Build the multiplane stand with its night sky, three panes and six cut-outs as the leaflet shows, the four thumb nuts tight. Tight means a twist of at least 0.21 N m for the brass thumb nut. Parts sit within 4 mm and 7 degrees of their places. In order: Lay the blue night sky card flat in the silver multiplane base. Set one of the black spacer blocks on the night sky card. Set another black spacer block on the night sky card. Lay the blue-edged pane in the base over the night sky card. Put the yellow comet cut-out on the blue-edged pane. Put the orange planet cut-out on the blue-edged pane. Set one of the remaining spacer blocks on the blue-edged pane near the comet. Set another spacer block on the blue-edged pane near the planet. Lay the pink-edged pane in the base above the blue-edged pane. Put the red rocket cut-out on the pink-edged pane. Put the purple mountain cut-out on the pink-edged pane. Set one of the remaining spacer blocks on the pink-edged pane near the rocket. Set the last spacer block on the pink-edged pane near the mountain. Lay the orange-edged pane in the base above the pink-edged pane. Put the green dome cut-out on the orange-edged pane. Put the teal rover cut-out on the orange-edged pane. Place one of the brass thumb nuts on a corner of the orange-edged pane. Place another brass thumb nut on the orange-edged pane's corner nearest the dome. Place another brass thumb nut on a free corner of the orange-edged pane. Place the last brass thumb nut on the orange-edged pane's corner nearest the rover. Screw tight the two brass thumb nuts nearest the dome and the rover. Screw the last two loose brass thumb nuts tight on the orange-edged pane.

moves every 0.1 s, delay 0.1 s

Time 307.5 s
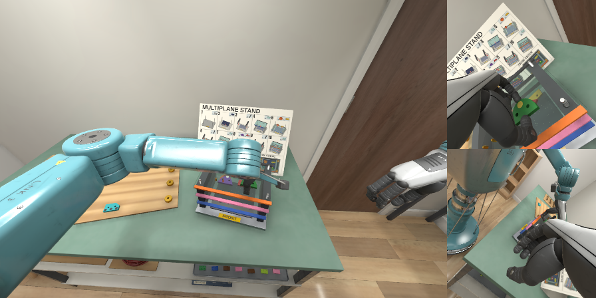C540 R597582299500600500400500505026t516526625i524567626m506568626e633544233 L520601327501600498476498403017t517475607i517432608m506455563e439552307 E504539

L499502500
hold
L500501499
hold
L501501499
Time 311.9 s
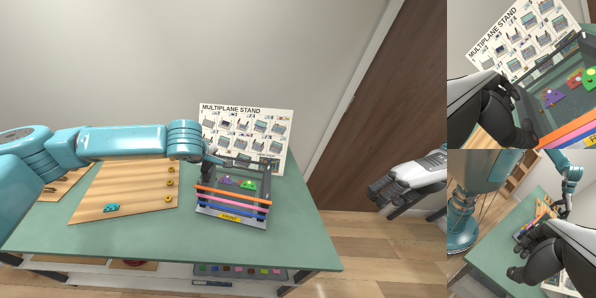C540 R597582299500600500400500505026t516526625i524567626m506568626e633544233 L487594335502600499486499401025t517481607i517426608m506456574e411548303 E504539

L451512507500495501500e462501478
L452517506500495501500
L453521504500495500500
L454526502499495500500
L454529500500496501500
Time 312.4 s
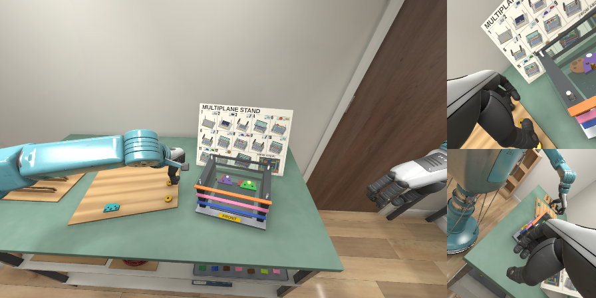C540 R597582299500600500400500505026t516526625i524567626m506568626e633544233 L460603339502600499495499400025t517481607i517426608m506456574e391551290 E504539

L454530499500496501500
L454528497500495500500e476502471
L453526495500495500500e478499470
L452523493501495500500e480499469
L451521492501495501500
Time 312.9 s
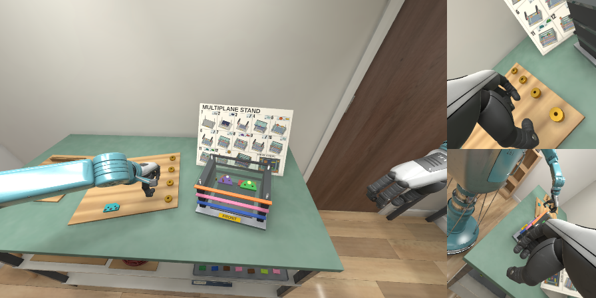C540 R597582299500600500400500505026t516526625i524567626m506568626e633544233 L435618338501600499503499400025t517481607i517426608m506456574e377553274 E504539

L450519491500495501500
L449517489500495500500
L449516488500495500500
L449516487500495501500
L453514488500496501500
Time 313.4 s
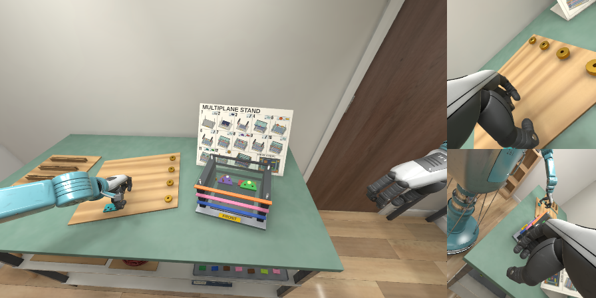C540 R597582299500600500400500505026t516526625i524567626m506568626e633544233 L407628332501600499512499401025t517481607i517426608m506456574e368551257 E504539

L461511491501497500500
L475507494501498500500
L489503497
hold
hold
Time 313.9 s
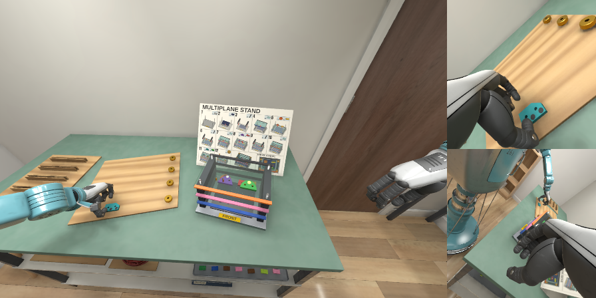C540 R597582299500600500400500505026t516526625i524567626m506568626e633544233 L393632329500600500516500401025t517481607i517426608m506456574e365548249 E504539

hold
hold
hold
L501500501
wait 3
L500509500
L500518500
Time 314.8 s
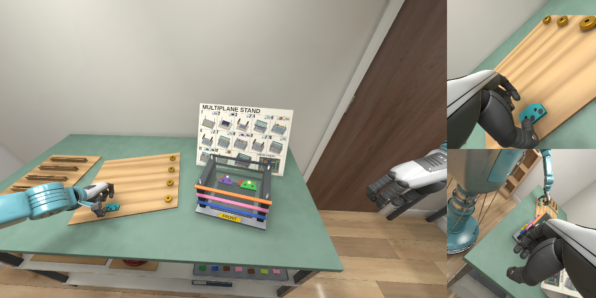C540 R597582299500600500400500505026t516526625i524567626m506568626e633544233 L393632329500600500516500401025t517481607i517426608m506456574e365549249 E504539

L500519500
L500515500
L500508499
hold
Lt501500500i499500500
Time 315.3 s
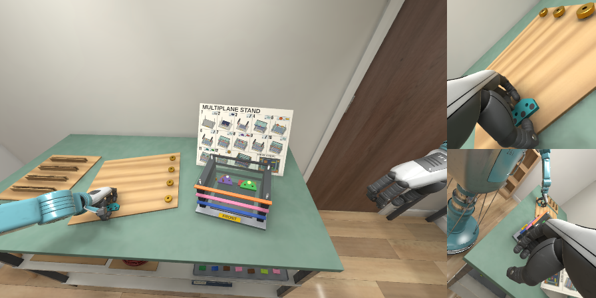C540 R597582299500600500400500505026t516526625i524567626m506568626e633544233 L393639329500600501516501401024t516481607i517426607m506456574e366551252 E504539

hold
Lt500499500i500503500
Lt500496500i500505500
hold
L500502500i500504501
Lt500497500i500504501
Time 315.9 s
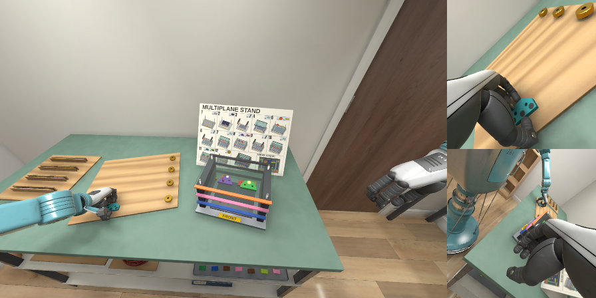C540 R597582299500600500400500505026t516526625i524567626m506568626e633544233 L393639329500600501516501401019t517478606i517430607m506456574e366551252 E504539

Lt500497500i500504500
Lt500497500i500505500
Lt500501500i500501500
Lt500498499i500503499m500500498
Lt501496498i501504498m500500497
Lm500500497
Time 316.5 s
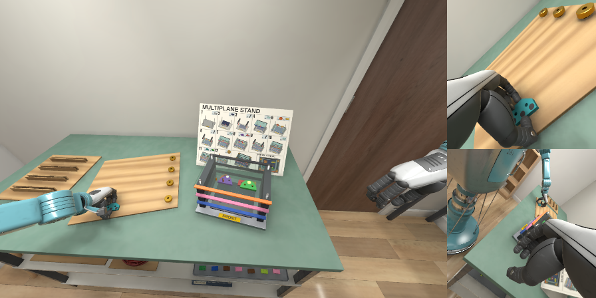C540 R597582299500600500400500505026t516526625i524567626m506568626e633544233 L393639329500600501516501401016t517476606i517433607m506456574e366551252 E504539

Lt501495499i501506499m500500497
Lm500500497
Lt500496499m500500497
hold
L501501499i501506498m500500497
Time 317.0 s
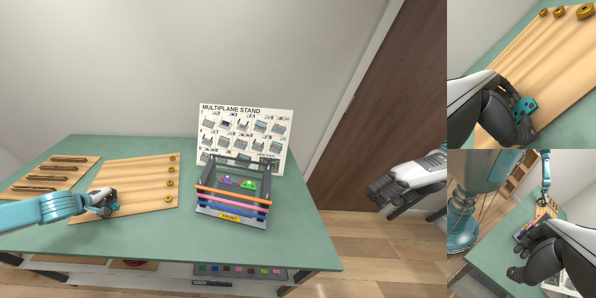C540 R597582299500600500400500505026t516526625i524567626m506568626e633544233 L393639329500600501516501401015t517475606i517433607m506456568e366551252 E504539

L502494500
L506485501500501500500m500500497
L520476506501503499500
L534471509501505499500m500499498
L542470511502506499500
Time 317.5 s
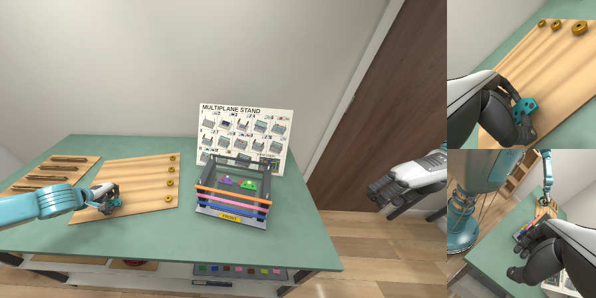C540 R597582299500600500400500505026t516526625i524567626m506568626e633544233 L399632331501600501514501401015t517475607i518433608m506456564e366550251 E504539

L545471510502506498500e505498517
L546473507501506498500e506499519
L547474505501505499500e508501522
L549477502500504499500
L549477501499504500500
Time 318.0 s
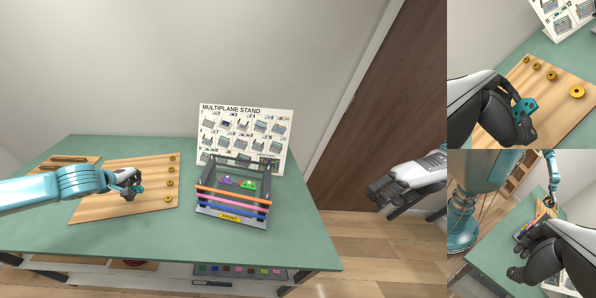C540 R597582299500600500400500505026t516526625i524567626m506568626e633544233 L424617334504600504503504400016t517475607i518433608m506455563e369550260 E504539

L550478499499504500500
L550478499499504500500
L551479498499504499500
L551479499500504499500e527497536
L550479499500504500500
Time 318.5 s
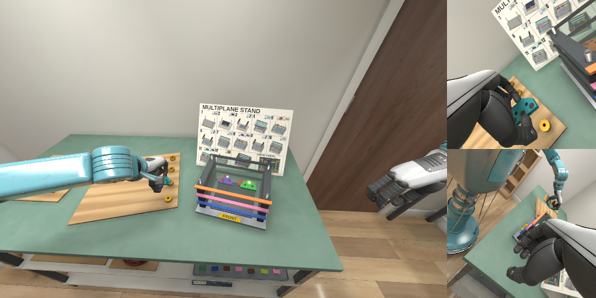C540 R597582299500600500400500505026t516526625i524567626m506568626e633544233 L452605333504600502496502400016t517475607i518433608m506455563e379552278 E504539

L550479499499504500500
L551483499499505500500
L551488500499507501500e540495531
L551497500499509502500e542497527
L551505500500510502500e543502523
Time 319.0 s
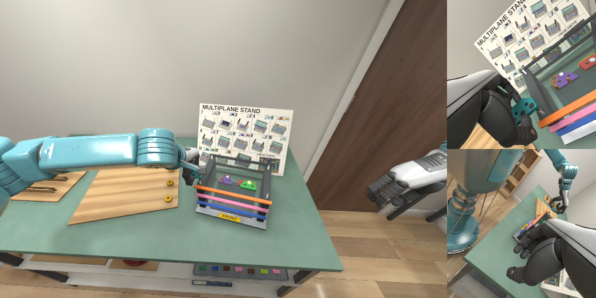C540 R597582299500600500400500505026t516526625i524567626m506568626e633544233 L479596333503600500486500401016t517475607i518433608m506455563e398549296 E504539

L544509500500510501500e536505516
L533509500500508501500e526505510
L518505500
L506502500501502500500
hold
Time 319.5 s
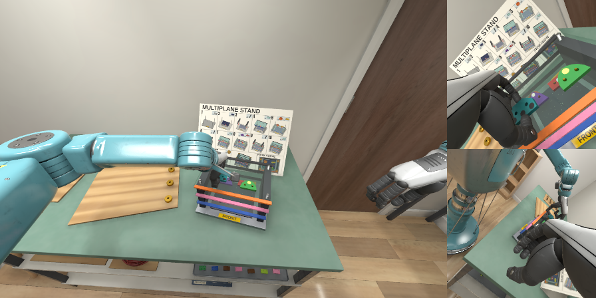C540 R597582299500600500400500505026t516526625i524567626m506568626e633544233 L497600332500600500473500404016t517475607i518433608m506455563e416551304 E504539

hold
hold
hold
L499500500
hold
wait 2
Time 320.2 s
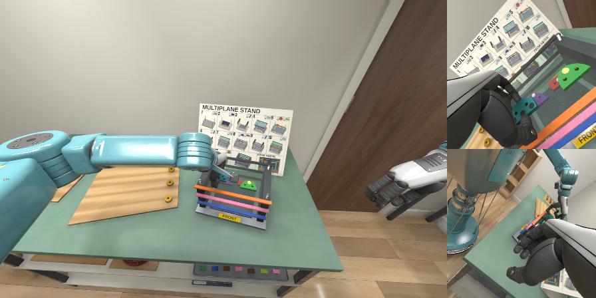C540 R597582299500600500400500505026t516526625i524567626m506568626e633544233 L496600332500600500472500404016t517475607i518433608m506455563e415551304 E504539

L500502500500499500500
L501504500500498500500
L501504501
hold
L500501500
L500501499
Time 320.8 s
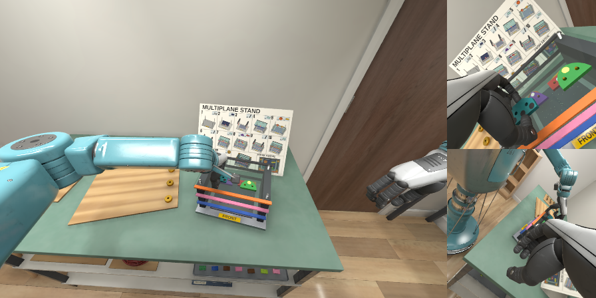C540 R597582299500600500400500505026t516526625i524567626m506568626e633544233 L496601333500600500474500404016t517475607i518433608m506455563e416552304 E504539

L500501499
L500501499
L501501500
hold
L500501501
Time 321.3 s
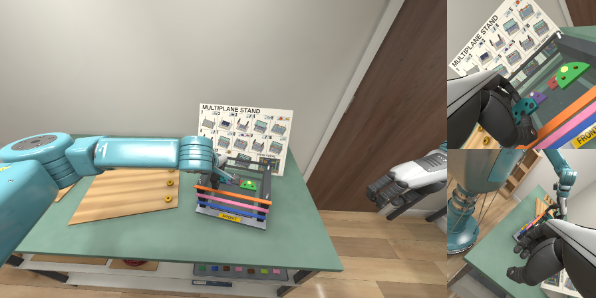C540 R597582299500600500400500505026t516526625i524567626m506568626e633544233 L497602332500600500474500404016t517475607i518433608m506455563e416552304 E504539

hold
L500503501
L500505500
L500506500
L500505500
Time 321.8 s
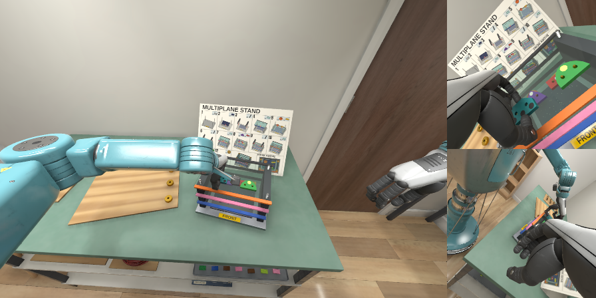C540 R597582299500600500400500505026t516526625i524567626m506568626e633544233 L497603333500600500474500404016t517475607i518433608m506455563e416553304 E504539

hold
hold
hold
Lt500498499i500503499
Lt500500499i500501500
Lt500501500i500499500
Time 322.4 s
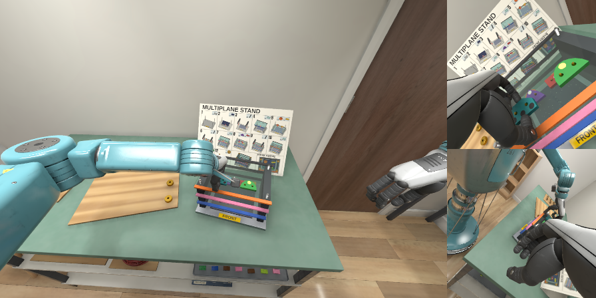C540 R597582299500600500400500505026t516526625i524567626m506568626e633544233 L497604332500600500474500404016t517475607i517433608m506455563e416554303 E504539

Lt500502500i500498500
Lt500503500i500497500
Lt500503500i500497500
Lt499504500i499496500
Lt499502500i499496500
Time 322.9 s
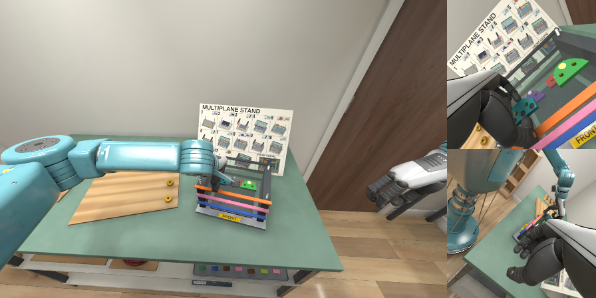C540 R597582299500600500400500505026t516526625i524567626m506568626e633544233 L497604332500600500474500404021t517478607i517429608m506455563e416554303 E504539

hold
Li500498500
hold
hold
L500493501
L499481502
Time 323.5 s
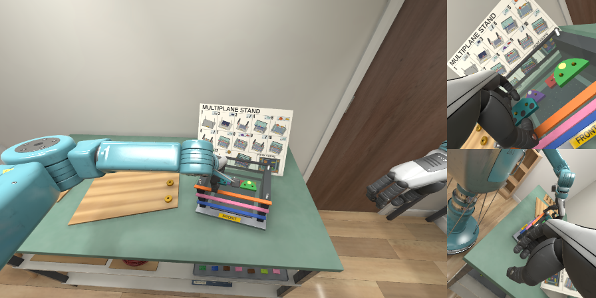C540 R597582299500600500400500505026t516526625i524567626m506568626e633544233 L497604332500600500474500404025t516480606i517426607m506455563e416554303 E504539

L493472510500503500500i500501500m500501504
L485470522500507500500m500500506
L478472531500510500500m500500506e478481493
L475474535500511500500m500500506
L477476533500510500500m500501505
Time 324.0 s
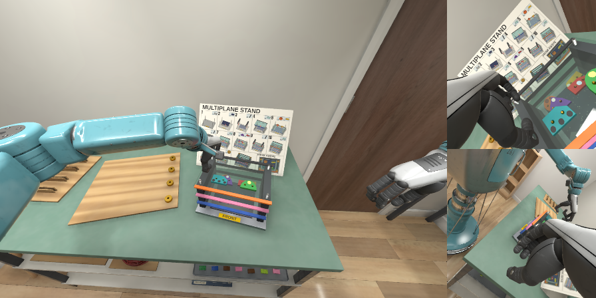C540 R597582299500600500400500505026t516526625i524567626m506568626e633544233 L490590343500600500463500407024t516480606i517427607m506456570e410546302 E504539

L482481527500509500500
L488487517500506500500
L495495507
hold
hold
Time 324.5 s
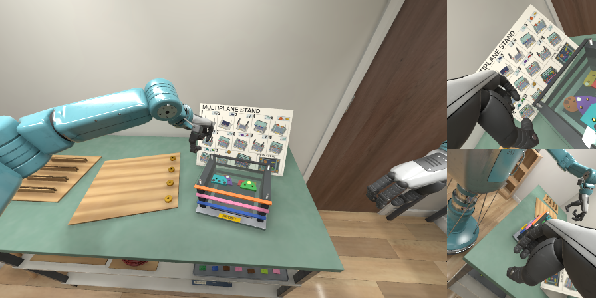C540 R597582299500600500400500505026t516526625i524567626m506568626e633544233 L483582353500600500453500412023t516480606i517427607m506457574e405542300 E504539

hold
L500500500
hold
R500499500 L500499500
Re500506501 Le500502502
Re501511502 L500499500e499506503
Re501514502 Le499509504
Re501514503 Le499509504
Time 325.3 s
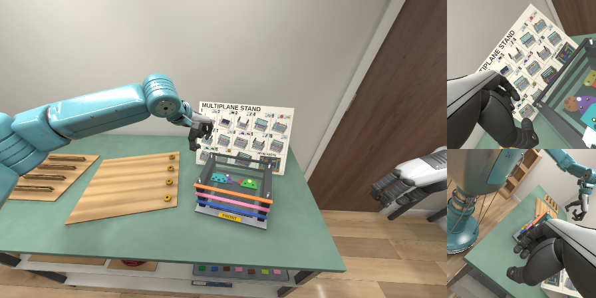C540 R597579298500600500400500505026t516526625i524567626m506568626e633542232 L483579351500600500453500412023t516480606i517427607m506457574e405540299 E504539

Re501515504 Le500509504
Re501514504 L500500500e500509504
R500501500e500512504 Le500508504
Re500509503 L500501500e500506503
hold
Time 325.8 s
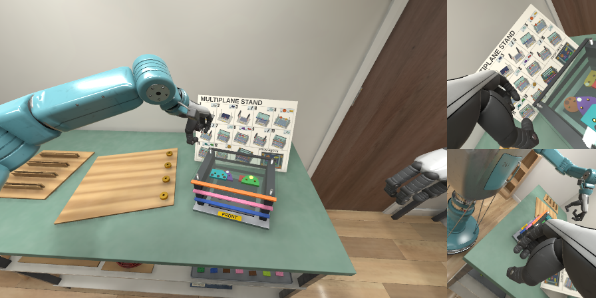C540 R597570294500600500400500505026t516526625i524567626m506568626e633541230 L483570348500600500453500412023t516480606i517427607m506457574e405536298 E504539

hold
hold
hold
hold
hold
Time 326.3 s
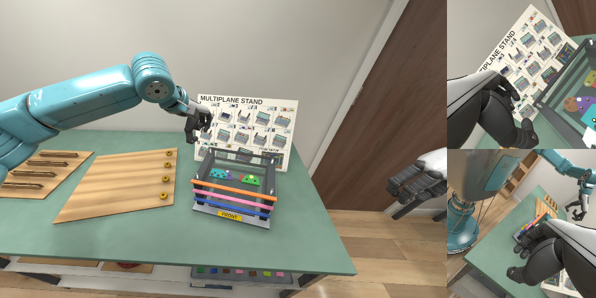C540 R597570294500600500400500505026t516526625i524567626m506568626e634542230 L483570348500600500453500412023t516480606i517427607m506457574e405536298 E504539

Lt500501502i500498503m500500502
Lt501506510i500490512m499498516
Lt503517516i503478517m499483537
Lt500526514i503473512m500452546
Lt498525507i505481504m501442533
Lt498514501i503492500m501460513
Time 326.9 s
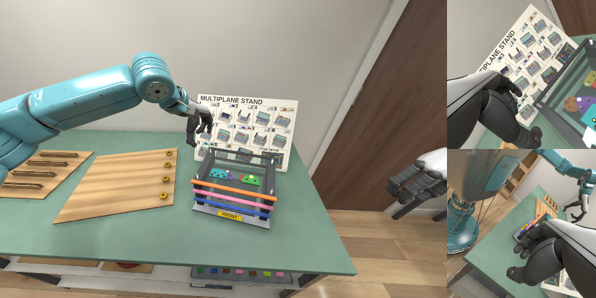C540 R597570294500600500400500505026t516526625i524567626m506568626e634542230 L483570348500600500453500412060t518496623i519403625m505440613e405536298 E504539

Lt498506499i504498500m501479501
Lt499502499m500491499
hold
Lm500498500
L499501501t500493501i500502500m500503500
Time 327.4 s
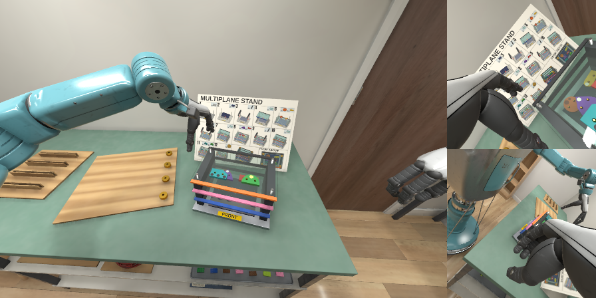C540 R597570294500600500400500505026t516526625i524567626m506568626e634542230 L483570348500600500453500412096t515511623i524396625m506394625e405536298 E504539

L493506506500499500500t500487501i500508500m500509500
L486513512500498500500t500484501i500510500m500512500
L480519518500497500500t500486500i500508499m500512500
L476522522500497500500t500487500i500509499m500512500
L474525524500497500500t500486500i500511500m500512500
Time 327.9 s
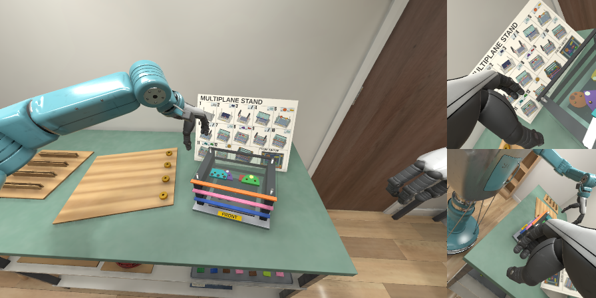C540 R597570294500600500400500505026t516526625i524567626m506568626e634542230 L477575353500600500456500410074t516495624i523407626m506406625e402539297 E504539

L473526524500496500500t500493500i500512500m500512500
L472526524501496500500t500495500i500512500m500512500
L472525525501496500500t500497500i500505500m500505500
L473525525500496500500i500505500m500505500
L473526524500496500500t500497500
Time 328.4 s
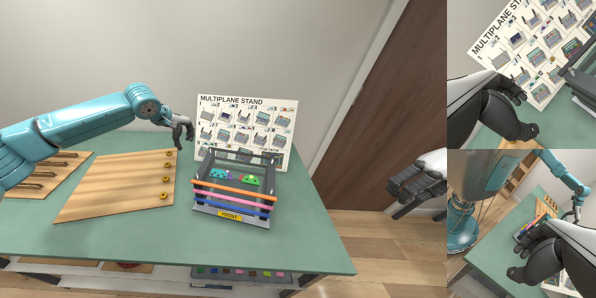C540 R597570294500600500400500505026t516526625i524567626m506568626e634542230 L463588366500600500462500408045t515483624i523424625m506423625e399546295 E504539

L473526524501496501500t500499500i500502500
L473526524501496501500e504507502
L473525525500496500500t500498500i500501500m500501500
L472525525500496500500t500494499i500503499m500503499
L473525524501496500500t500499500i501500500m501500500
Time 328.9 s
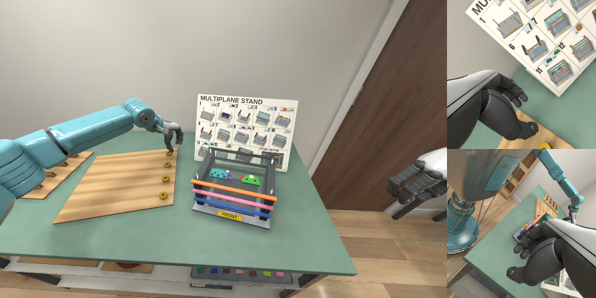C540 R597570294500600500400500505026t516526625i524567626m506568626e634542230 L448602380500600500469500405040t515481624i523426625m506426625e401551296 E504539

L475524522501496500500
L479520519501497500500
L484515515500497500500
L491508509t500501500
L497503503
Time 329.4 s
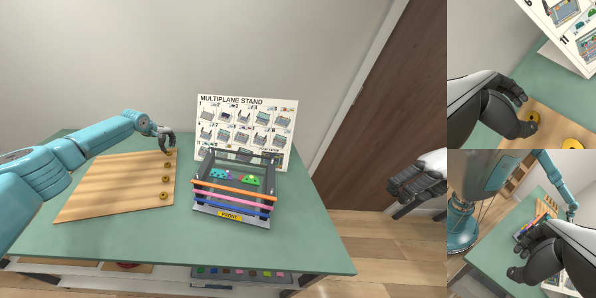C540 R597569294500600500400500505026t516526625i524567626m506568626e634542230 L436614391501600500475500403038t515479624i524426625m507426625e409557299 E504539

L500500500501500501500
hold
L500500500
L500502500
L500509499
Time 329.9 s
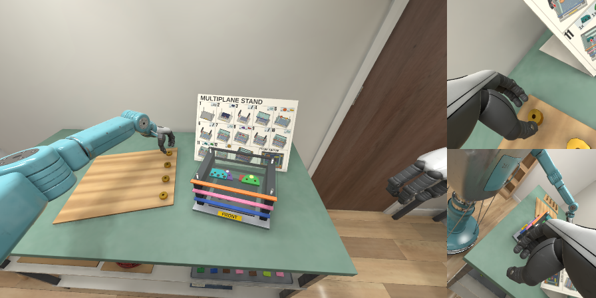C540 R597570294500600500400500505026t516526625i524567626m506568626e634542230 L435614391500600500475500403039t515480624i524426625m507426625e410557299 E504539

L500516498
L500517499
L500513500
L500508500
hold
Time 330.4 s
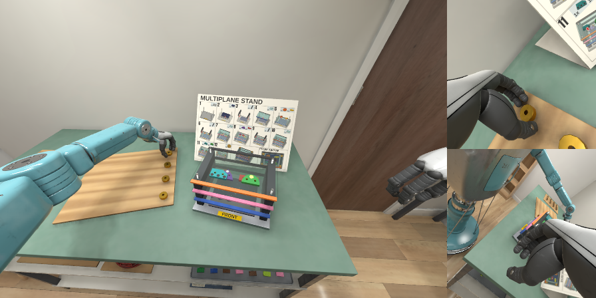C540 R597570294500600500400500505026t516526625i524567626m506568626e634542230 L435621391500600500475500403039t515480624i524426625m507426625e411561299 E504539

hold
Lt500498500i500503500m500503500
Lt500496500i500505500m500505500
hold
Lt500496500i500505500m500505500
Lt500496500i500505500m500505500
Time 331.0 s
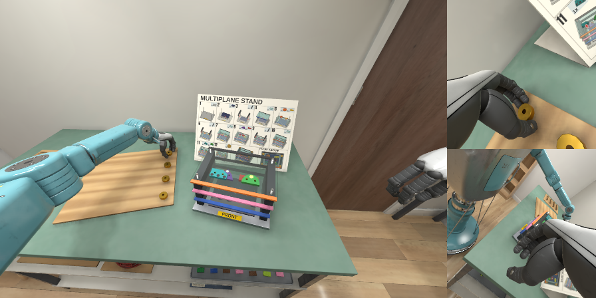C540 R597570294500600500400500505026t516526625i524567626m506568626e634542230 L435622391500600500475500403032t515477624i524430625m507430625e411561299 E504539

Li500505500m500505500
Lt500496500i500505500m500505500
Lt500501500i499505500m499500500
Lt500496499i499501499m499502499
Lt500490498i499502499m499504498
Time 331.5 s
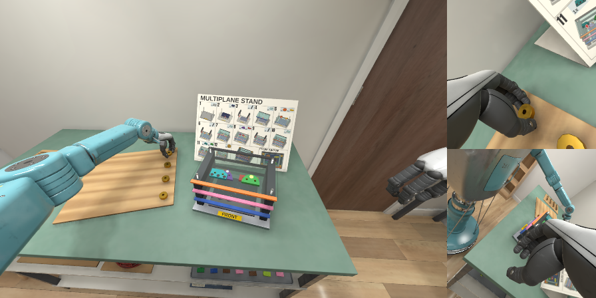C540 R597570294500600500400500505026t516526625i524567626m506568626e634542230 L435622391500600500475500403025t515476625i524436626m507435626e411561299 E504539

Lt501487497i499503499m500505498
Lt501490498m500504499
Li499505498m500505498
hold
Li500505499
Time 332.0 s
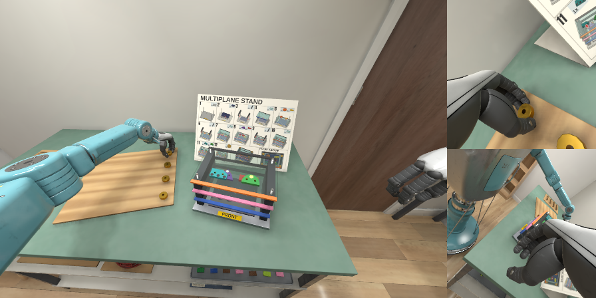C540 R597570294500600500400500505026t516526625i524567626m506568626e634542230 L435622391500600500475500403023t515474624i524436625m506435625e411561299 E504539

Lt501490498
hold
L500499500
L501492499t500489497m500506498
L505484499i499505498
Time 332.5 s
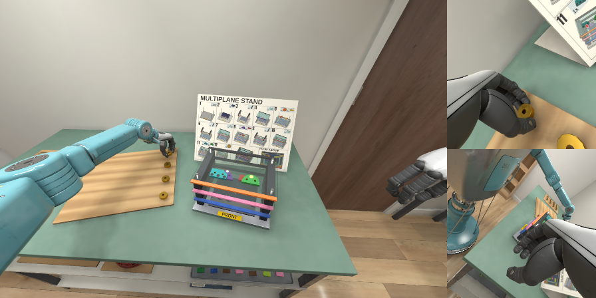C540 R597570294500600500400500505026t516526625i524567626m506568626e634542230 L435622391500600500475500403023t515474624i524436626m506436625e411561299 E504539

L516475495
L528469491499501499500t501489497i499506498e492483501
L534465490t502488497
L536465489t502487497m500507498
L537465488
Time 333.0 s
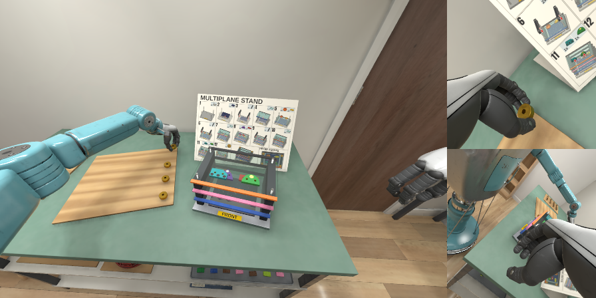C540 R597569294500600500400500505026t516526625i524567626m506568626e634542230 L445608387500600500475500403023t515474624i524437625m506436625e408554299 E504539

L537465488
L538468487
L539472486
L541475485e515485506
L542478483e516485506
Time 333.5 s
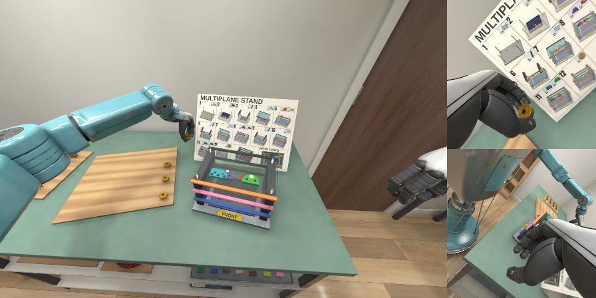C540 R597569294500600500400500505026t516526625i524567626m506568626e634542230 L466590380500600500475500403022t515474624i524437625m506436625e412546302 E504539

L544483481499501500500e519489506
L545487480e523492507
L546488479e526492507
L546491478e527493506
L546493478500501501500e529494505
